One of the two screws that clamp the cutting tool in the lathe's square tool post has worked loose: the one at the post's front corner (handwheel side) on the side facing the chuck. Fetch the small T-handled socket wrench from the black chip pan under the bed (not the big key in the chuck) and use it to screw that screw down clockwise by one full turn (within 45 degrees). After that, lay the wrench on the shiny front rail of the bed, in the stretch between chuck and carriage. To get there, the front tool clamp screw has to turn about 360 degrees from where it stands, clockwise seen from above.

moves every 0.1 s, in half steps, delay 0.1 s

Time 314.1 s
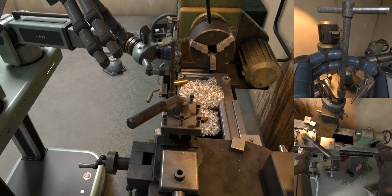C542 R484553343556579473498469405126t500425646i512574647m488574647e434523366 L514602392569500428428501431005t500513629i512492630m488491630e449603446

hold
L500500503
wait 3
L500486500
L500470500
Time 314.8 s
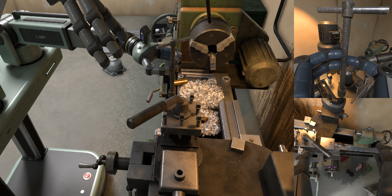C542 R484553343556579473498469405126t500425646i512574647m488574647e434523366 L514602392569500428428501431005t500513629i512492630m488491630e449603446

L503454500499500498500
L502446503498498497500
L507440520501498492500
L510440542508496487500
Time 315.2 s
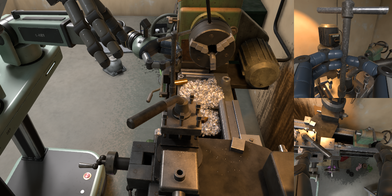C542 R484553343556579473498469405126t500425646i512574647m488574647e434523366 L515594392570499428428501430005t500513629i512492630m488491630e449597446

L513468574521492485500
L513498598532490487500
L515522614541488488500
L516530616543488492500
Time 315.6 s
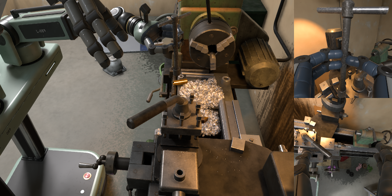C542 R484553343556579473498469405126t500425646i512574647m488574647e434523366 L517590406573503432432517429005t500513629i512492630m488492630e449593457

L516538613545488495500
L515548609546488499500
L517562598545490505500
L517576583546494509500
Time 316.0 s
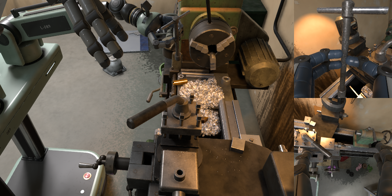C542 R484553343556579473498469405126t500425646i512574647m488574647e434523366 L520598426578519440438539432004t500513629i512492630m488492630e449592468

L519588565544496513500
L518596551543500516500i500512492
L519600533543504519500
L518602522544506521500
